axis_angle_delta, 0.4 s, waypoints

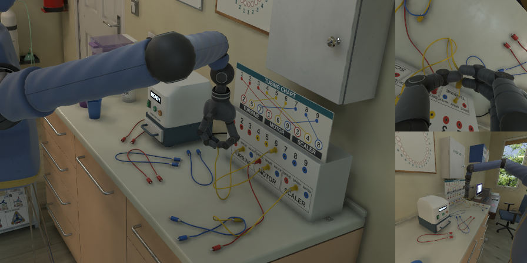R 739 -258 1072, 3 3 -100, -64 77 1, 0, tips 0 -11 158, 15 5 158, -15 12 160. Base. Camera 78 -1747 1909, 33 84 -44, 94 -34 5

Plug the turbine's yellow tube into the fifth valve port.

position: 9.2 -2.6 1.5; rotation: -0.01 -0.03 -1.00 24.1; thumb: 0.0 1.3 -0.8; index: 0.0 -0.7 -0.5; middle: 0.0 -1.4 -0.7
base: 0.0 0.0 0.0
